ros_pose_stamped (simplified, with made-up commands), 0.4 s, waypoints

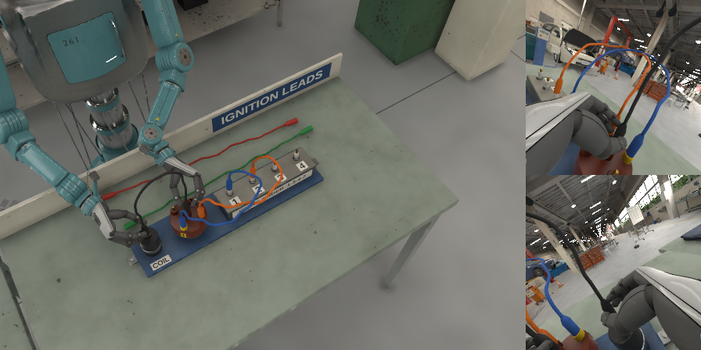R 648 -115 147, 46 82 -33, 87 -50 -3, 20, tips 15 30 123, 21 65 126, 6 65 124. L 645 27 152, 79 -45 -41, -50 -87 -2, 20, tips 16 -30 124, 22 -66 126, 3 -65 125. Base. Camera 1339 -185 1390, -45 30 -84, 54 84 2
right_pose: {position: {x: 0.6483, y: -0.1151, z: 0.1468}, orientation: {x: -0.710, y: -0.402, z: -0.495, w: 0.299}}
right_gripper: {position: 0.0196}
right_thumb: {thumb_x: 0.0146, thumb_y: 0.0305, thumb_z: 0.1228}
right_index: {index_x: 0.0209, index_y: 0.0653, index_z: 0.1259}
right_middle: {middle_x: 0.0058, middle_y: 0.0649, middle_z: 0.1244}
left_pose: {position: {x: 0.6450, y: 0.0273, z: 0.1518}, orientation: {x: 0.811, y: -0.222, z: 0.525, w: 0.133}}
left_gripper: {position: 0.0203}
left_thumb: {thumb_x: 0.0159, thumb_y: -0.0299, thumb_z: 0.1236}
left_index: {index_x: 0.0218, index_y: -0.0657, index_z: 0.1257}
left_middle: {middle_x: 0.0029, middle_y: -0.0646, middle_z: 0.1251}
base: {forward: 0.0000, left: 0.0000, turn_left: 0.000}

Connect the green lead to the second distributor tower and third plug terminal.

right_pose: {position: {x: 0.6449, y: -0.1195, z: 0.1479}, orientation: {x: -0.710, y: -0.402, z: -0.494, w: 0.299}}
right_gripper: {position: 0.0240}
right_thumb: {thumb_x: 0.0144, thumb_y: 0.0266, thumb_z: 0.1230}
right_index: {index_x: 0.0209, index_y: 0.0663, index_z: 0.1259}
right_middle: {middle_x: 0.0048, middle_y: 0.0659, middle_z: 0.1254}
left_pose: {position: {x: 0.6338, y: 0.0317, z: 0.1589}, orientation: {x: 0.811, y: -0.222, z: 0.525, w: 0.133}}
left_gripper: {position: 0.0247}
left_thumb: {thumb_x: 0.0151, thumb_y: -0.0263, thumb_z: 0.1244}
left_index: {index_x: 0.0215, index_y: -0.0666, index_z: 0.1258}
left_middle: {middle_x: 0.0040, middle_y: -0.0659, middle_z: 0.1251}
